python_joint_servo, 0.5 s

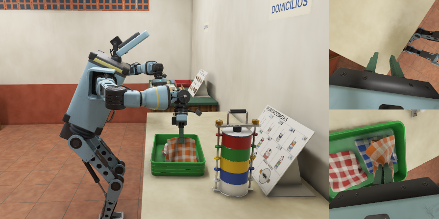R joints 109 79 -86 95 69 -95 21, 448 -591 126, -4 -35 -94, -9 -93 35, 3. L joints 115 66 -82 127 98 -82 -14, 413 242 185, 7 -25 -96, -96 -27 -1, 33. Torso joints 413. Base. Camera 264 -1730 580, 9 96 -25, 100 -9 0
right.servo_j([1.898, 1.382, -1.497, 1.658, 1.213, -1.658, 0.367])
right.gripper.move(0.003)
left.servo_j([2.014, 1.160, -1.423, 2.212, 1.711, -1.426, -0.246])
left.gripper.move(0.033)
torso.move(0.413)
base.move(0.000, 0.000, 0.000)

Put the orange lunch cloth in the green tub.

right.servo_j([1.849, 1.341, -1.512, 1.725, 1.175, -1.651, 0.491])
right.gripper.move(0.005)
